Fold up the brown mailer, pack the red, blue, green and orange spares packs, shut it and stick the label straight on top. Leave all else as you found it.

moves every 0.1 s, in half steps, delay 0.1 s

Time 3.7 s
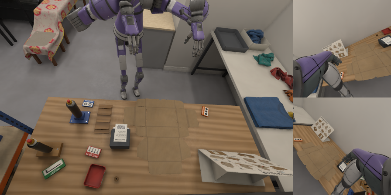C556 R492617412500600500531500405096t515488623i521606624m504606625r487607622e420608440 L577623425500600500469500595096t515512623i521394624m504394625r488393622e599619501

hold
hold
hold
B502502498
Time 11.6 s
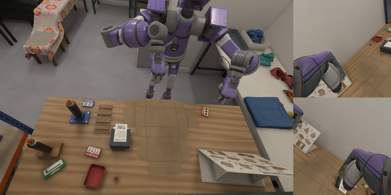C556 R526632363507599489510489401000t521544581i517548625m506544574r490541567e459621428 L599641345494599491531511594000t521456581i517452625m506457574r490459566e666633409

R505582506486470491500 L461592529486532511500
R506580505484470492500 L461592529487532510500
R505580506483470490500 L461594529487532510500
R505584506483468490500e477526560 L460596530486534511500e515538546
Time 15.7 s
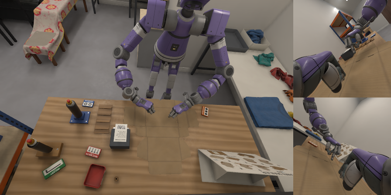C556 R532713361551581471570441460000t521544581i518548625m506544574r490541567e472666449 L565718356458585468573553543000t521456581i517452625m506457574r490459566e656666426

L512512506504504502500e478546551
L520512510502504506500e479542553
L526510511500502507500e482536553
L527510512499502508500e484530549
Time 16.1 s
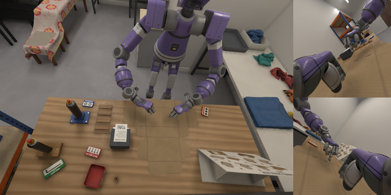C556 R532713361551581471570441460000t521544581i518548625m506544574r490541567e472666449 L568720358454584471573554542000t521456581i517452625m506457574r490459566e652675437

L528510514498502507500e486526545
L526508511498500507500e490518537
L522506509e493514528
L515504504500500503500
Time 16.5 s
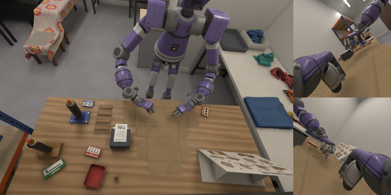C556 R532713361551581471570441460000t521544581i518548625m506544574r490541567e472666449 L573721361450581471570558541000t521456581i517452625m506457574r490459566e650679445

L507502502
L501500502498500501500
hold
hold
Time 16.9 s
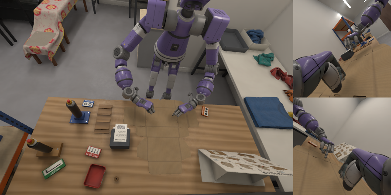C556 R532713361551581471570441460000t521544581i518548625m506544574r490541567e472666449 L574722361449581470570559541000t521456581i517452625m506457574r490459566e649680447

R500506500 L500502500
R500528500 L500510500
R500552500 L500518500
R500566500 L500522500
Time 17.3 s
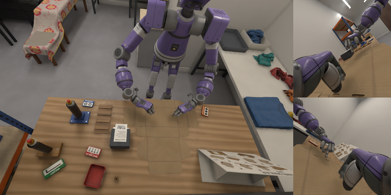C556 R532719361551581471570441460000t521544581i518548625m506544574r490541567e475668449 L574724361449581470570559541000t521456581i517452625m506457574r490459566e648680447

R500562500 L500522500
R500538500 L500514500
hold
R500502500
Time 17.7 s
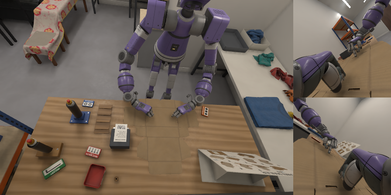C556 R532728361551581471570441460000t521544581i518548625m506544574r490541567e481672447 L574727361449581470570559541000t521456581i517452625m506457574r490459566e646681447

hold
hold
R500504500
R500506500
R500508500
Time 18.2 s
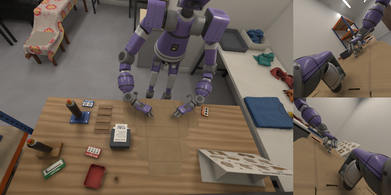C556 R532729361551581471570441460000t521544581i518548625m506544574r490541567e481672447 L574727361449581470570559541000t521456581i517452625m506457574r490459566e646681447

R500510500
R500510500
R500508500
hold
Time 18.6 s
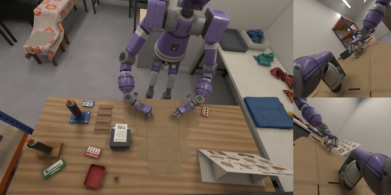C556 R532730361551581471570441460000t521544581i517549625m506544574r490541567e482672446 L574727361449581470570559541000t521456581i517452625m506457574r490459566e646681447

R500500500
Ri500499499
Ri500498499
Ri500498499
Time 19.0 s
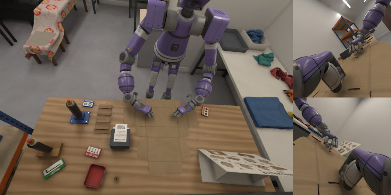C556 R532730361551581471570441460000t521544581i517549625m506544574r490541567e482672446 L574727361449581470570559541000t521456581i517452625m506457574r490459566e646681447

hold
Ri500497499
L500502500
R500502500 L500516500
R500504500i500496499 L500528500
R505506506500504500500i500498499 L504524499500504500500
R512504513500508500500i500497499 L513510500500508500500
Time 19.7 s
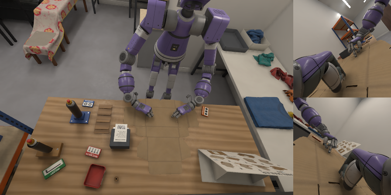C556 R532730361551581471570441460000t521544581i517548625m506544574r490541567e482673447 L574730361449581470570559541000t521456581i517452625m506457574r490459566e643682447

R517504520500510500500i500498499 L518506501502510499500
R520506520500508500500i499500500 L520504500500508497500
R520506520500508500500 L520504500499508498500
R519504518500508500500 L518504501500508500500i501504499
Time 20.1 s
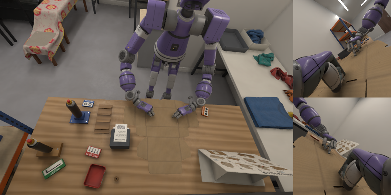C556 R535730364549581467567441455000t521544581i517547624m506544574r490541567e481674453 L577730362447581474572559536000t521456581i517449625m506457574r490459566e644681445

R512504513500506500500 L513504500502506499500i501505498
Li501506498
Ri500498499
Li501508497
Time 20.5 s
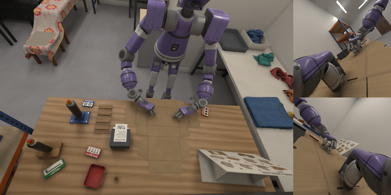C556 R537730366548581465566441453000t521544581i517549625m506544574r490541567e481675456 L579730362446581476573559534000t521456581i517449625m506457574r490459566e645681444

R501500502 L504498499i501506498
R501478502i499500500 L511468492500500497500
R501452502 L520438480501500494500
R500436500i500501500 L536434458502498493500i499500500
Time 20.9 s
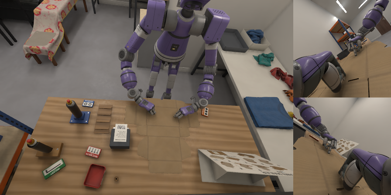C556 R537727366548581466566441453000t521544581i517546624m506544574r490541567e477673457 L580726361447581476574558534000t521456581i518455624m506457574r490459566e649679443

R500440500i500501500e459466498 L554452442504496492500i499498501
R500462500e472476496 L561464432506496491500
Ri500502501e489490498 L561470435504496489500i500499500
R501500502 L537482460504498492500
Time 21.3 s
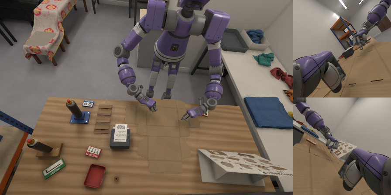C556 R537717366548581465566441453000t521543581i518545624m506544574r490541567e471668457 L592716349453585477577552537000t521456581i517453624m506457574r490459566e654672433

L514492485
Ri499502501 L502500499
hold
Ri500501500
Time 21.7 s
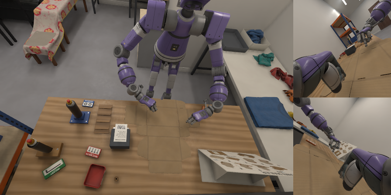C556 R537717366548581465566441453000t521544580i517547624m506544574r490541567e472669457 L595714345455587478578550538000t521456581i518455624m506457574r490459566e654671432

R503500500 Li500498501
R511500504503496500500e504504499
R523500510506492501500i500502501e509506498
R532500516507490500500i499502501e512508496
R540502520510488500500e516510495
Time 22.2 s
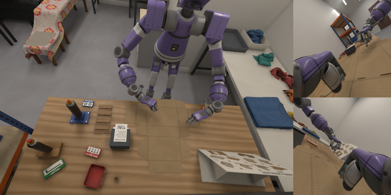C556 R540717368549582469568442454000t521544581i518546624m506544574r490541567e473670456 L595714345455587478578550538000t521456581i518453624m506457574r490459566e654670432

R548504524512484503500e521514494
R550504527514484505500e524516492
R553506531516484508500e527518492
R550510530520486513500e531518492
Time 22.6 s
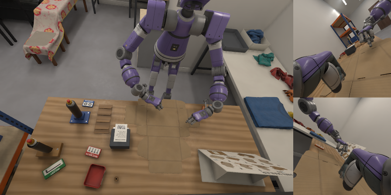C556 R550718374550585482574448457000t521544580i517547624m506544574r490541567e478673455 L595715345455587478578550538000t521456581i518453624m506457574r490459566e654671432

R548512527523490518500e534520489
R543512521523496520500e537518490
R532514513521504524500e538518491
R525512504521512529500e541518492
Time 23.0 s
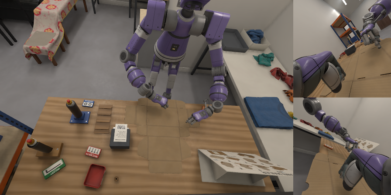C556 R560721380538592499582465454000t521544580i517547624m506544574r490541567e486677453 L595714345455587478578550538000t521456581i518453624m506457574r490459566e654670432

R516510495520520530500e543518491
R509504486517528530500e543516491
R502498479513536530500e544514492
R494492472509542528500e542514493
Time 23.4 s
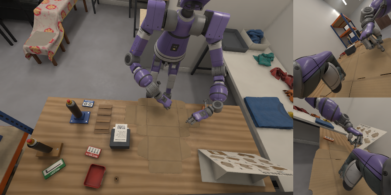C556 R562723379519598507578490438000t521544580i517547624m506544574r490541567e495680451 L595714345455587478578550538000t521456581i518453624m506457574r490459566e654670432

R491486467505548524500
R487482465503550520500
R481476464499552516500
R481472467497550512500
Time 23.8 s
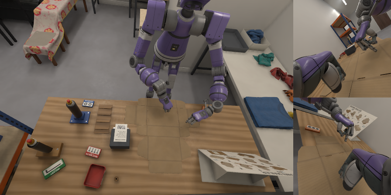C556 R559719372505600507552504415000t521544580i517548624m506544574r490541567e503683449 L595715345455587478578550538000t521456581i518453624m506457574r490459566e654671432

R481472472494546509500
R482474476493542508500
R484478482494534505500
R488482487495526504500
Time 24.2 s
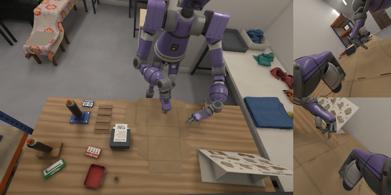C556 R555714366501600503522502402000t521544580i517548624m506544574r490541567e509684449 L595715345455587478578550538000t521456581i518453624m506457574r490459566e654671432

R491488492497518502500e505500496
R496494495
R499498498498502501500
hold
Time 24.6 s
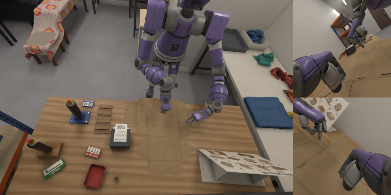C556 R553711364500600501511501401000t521544580i517548624m506544574r490541567e510684448 L595715345455587478578550538000t521456581i518453624m506457574r490459566e655671432

hold
hold
Rt500501501i500503501
Rt499499515i499516504m500501507r500499503
Rt497484536i500533504m499509530r499499521
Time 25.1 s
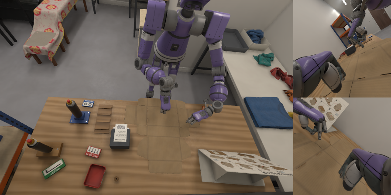C556 R553711364500600500511500401000t521544582i517549625m506544574r490540567e510684448 L595715345455587478578550538000t521456581i518453624m506457574r490459566e655671432

Rt495455541i501543501m498537547r498522548
Rt496450526i504538497m498553540r497558550
Rt498463507i502523497m499546519r499559530
Rt499482498i503514496m500525503r500539507
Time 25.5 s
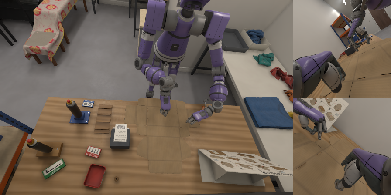C556 R553711364500600500511500401075t516500625i519594627m504586625r488577622e510684448 L595715345455587478578550538000t521456581i518453624m506457574r490459566e655671432

Rt499492498i502509497m500514499r500515498
Rm500508500r500510499
hold
hold
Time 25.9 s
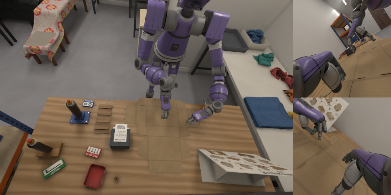C556 R553711364500600500511500401096t515488623i521605624m504606625r488605622e510684448 L595715345455587478578550538000t521456581i518453624m506457574r490459566e655671432

hold
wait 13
L495502506
L473510535498498504500
L449520565496496508500e507524560
